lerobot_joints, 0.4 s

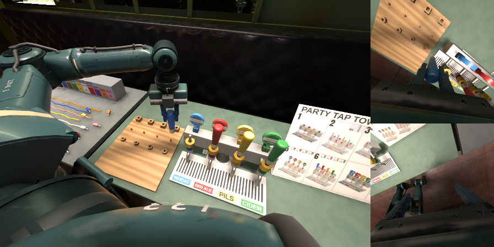R joints 9 111 13 121 -61 97 -147, 309 -368 384, 0 0 -100, 0 -100 0, 110. L joints 90 66 -88 117 91 -92 85, 397 286 232, 0 0 -100, 56 -83 0, 29. Torso joints 434. Base. Head 32 45. Camera 98 43 584, 60 37 -71, 52 -85 0
{"right_j1.pos": 8.8, "right_j2.pos": 111.4, "right_j3.pos": 12.6, "right_j4.pos": 120.8, "right_j5.pos": -60.6, "right_j6.pos": 96.6, "right_j7.pos": -146.8, "right_grip.pos": 100, "left_j1.pos": 89.9, "left_j2.pos": 66.4, "left_j3.pos": -87.7, "left_j4.pos": 117.4, "left_j5.pos": 90.7, "left_j6.pos": -92.0, "left_j7.pos": 84.7, "left_grip.pos": 26, "t1.pos": 433.7, "forward.pos": 0.0, "left.pos": 0.0, "turn_left.pos": 0.0, "pan.pos": 31.6, "tilt.pos": 45.0}

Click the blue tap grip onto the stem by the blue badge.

{"right_j1.pos": 8.7, "right_j2.pos": 111.4, "right_j3.pos": 12.6, "right_j4.pos": 120.8, "right_j5.pos": -60.6, "right_j6.pos": 96.6, "right_j7.pos": -146.8, "right_grip.pos": 100, "left_j1.pos": 93.6, "left_j2.pos": 55.4, "left_j3.pos": -84.0, "left_j4.pos": 117.4, "left_j5.pos": 95.8, "left_j6.pos": -96.9, "left_j7.pos": 96.1, "left_grip.pos": 0, "t1.pos": 433.7, "forward.pos": -0.2, "left.pos": -0.1, "turn_left.pos": 0.0, "pan.pos": 31.5, "tilt.pos": 45.0}
